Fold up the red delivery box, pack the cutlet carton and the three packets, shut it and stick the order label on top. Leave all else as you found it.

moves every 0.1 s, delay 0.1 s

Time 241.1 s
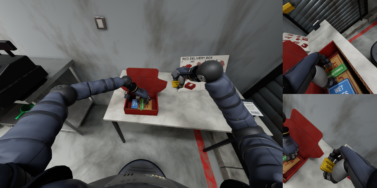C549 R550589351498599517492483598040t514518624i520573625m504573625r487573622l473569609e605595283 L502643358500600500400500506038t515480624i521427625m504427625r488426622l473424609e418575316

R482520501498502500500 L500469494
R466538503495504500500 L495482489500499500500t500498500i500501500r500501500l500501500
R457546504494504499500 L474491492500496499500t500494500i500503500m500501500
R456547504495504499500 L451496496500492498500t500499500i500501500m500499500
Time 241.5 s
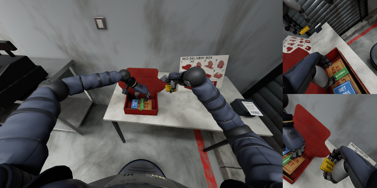C549 R539601352499599512496488599040t514518624i520573625m504573625r487573622l473569609e599599285 L499631355500600501400500505037t515479624i521427625m504427625r488427622l473425609e413568316

R456546504495505500500 L441498497499491497500m500501500e452496473
R456546503495505500500 L441497497500491497500t500502500e454493470
R458546503495504500500 L442496497500491498500
R462543503495504500500 L443497497500491498500
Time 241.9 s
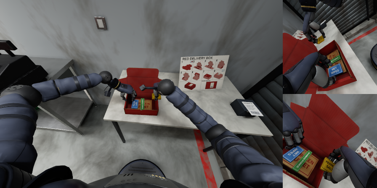C549 R521621354500600504503496600040t514518624i520573625m504573625r487573622l473569609e584608287 L475630354504600502400504491035t515478624i521428625m504428625r488427622l473425609e393565305

R477526502 L442497498500491498500
R492508500i501493499r501498499 L442498497500491498500
L443497497500491498500e475494467
L447497497500492498500e480493471
